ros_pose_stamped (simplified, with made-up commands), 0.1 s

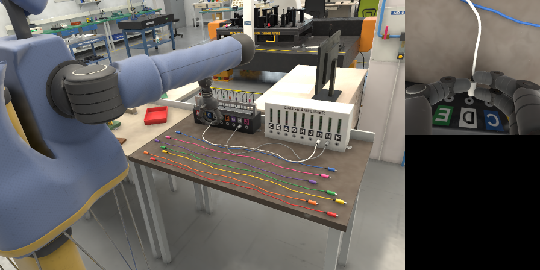R 884 -5 43, 8 2 -100, -11 99 1, 4, tips 0 -14 160, 15 10 161, -15 13 161. Base. Camera -346 -898 779, 70 55 -47, 57 -81 -10
pose: {position: {x: 0.8835, y: -0.0054, z: 0.0432}, orientation: {x: -0.055, y: 0.998, z: 0.006, w: 0.043}}
gripper: {position: 0.0035}
thumb: {thumb_x: 0.0000, thumb_y: -0.0142, thumb_z: 0.1596}
index: {index_x: 0.0152, index_y: 0.0103, index_z: 0.1605}
middle: {middle_x: -0.0152, middle_y: 0.0133, middle_z: 0.1612}
base: {forward: 0.0000, left: 0.0000, turn_left: 0.000}

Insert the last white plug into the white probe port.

pose: {position: {x: 0.8843, y: -0.0052, z: 0.0430}, orientation: {x: -0.053, y: 0.998, z: 0.006, w: 0.042}}
gripper: {position: 0.0000}
thumb: {thumb_x: 0.0000, thumb_y: 0.0073, thumb_z: 0.1440}
index: {index_x: 0.0152, index_y: -0.0061, index_z: 0.1498}
middle: {middle_x: -0.0152, middle_y: -0.0067, middle_z: 0.1492}
